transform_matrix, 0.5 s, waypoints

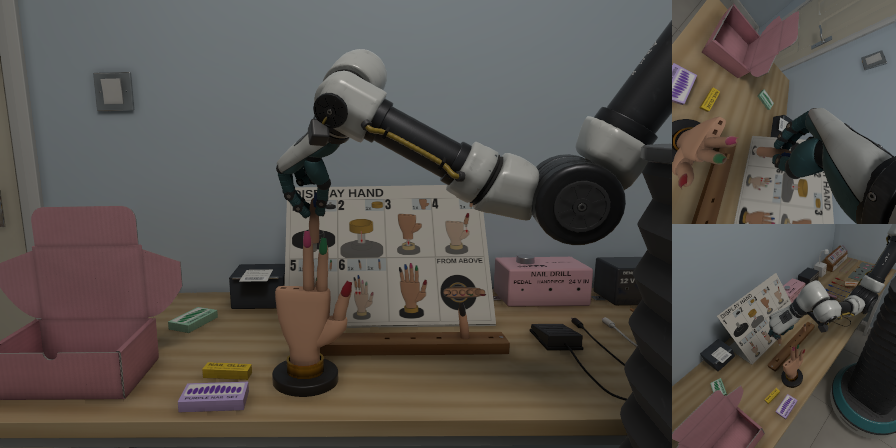R 523 -360 266, -11 -40 -91, 97 -26 0, 7, tips 16 33 125, 24 54 125, 6 57 126, -10 40 63, -21 39 57. Base. Camera 362 423 387, 15 -97 -18, -99 -15 -2
matrix: 0.236 0.966 -0.106 0.523 0.882 -0.258 -0.395 -0.360 -0.409 0.000 -0.912 0.266; gripper: 0.007; thumb: 0.016 0.033 0.125; index: 0.024 0.054 0.125; middle: 0.006 0.057 0.126; ring: -0.010 0.040 0.063; little: -0.021 0.039 0.057
base: 0.000 0.000 0.000

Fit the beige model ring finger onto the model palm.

matrix: 0.691 0.656 -0.304 0.537 0.599 -0.754 -0.268 -0.324 -0.405 0.003 -0.914 0.266; gripper: 0.000; thumb: 0.015 0.037 0.124; middle: 0.006 0.053 0.124
